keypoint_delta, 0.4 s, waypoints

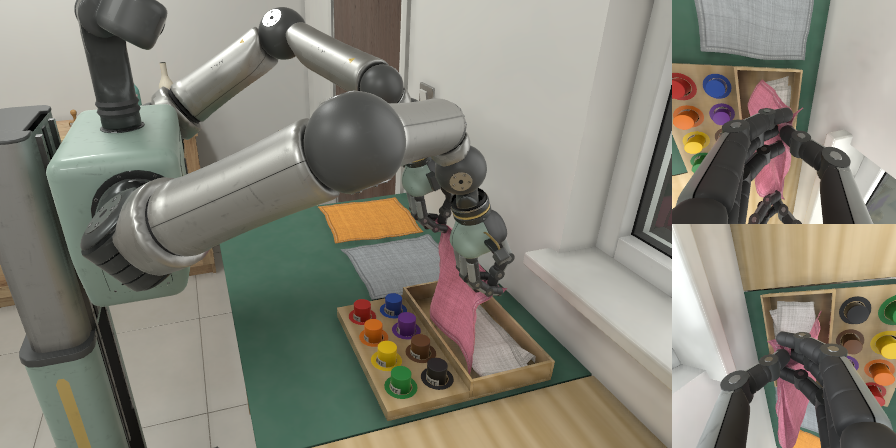R 259 512 759, 33 94 9, -90 34 -26, 0, tips 0 -2 143, 23 1 144, 0 14 149, -23 -1 143. L 200 484 941, 34 94 9, 90 -35 25, 0, tips 0 4 142, 23 0 143, 0 -13 148, -23 -4 145. Base. Camera 721, -1 46 89, 100 2 0

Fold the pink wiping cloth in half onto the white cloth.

R494495498499501500499501500t500510495i500500500m500484494r500500500 L487486496500501501500501501t500490495i500500500m500513495r500504498 B500500500
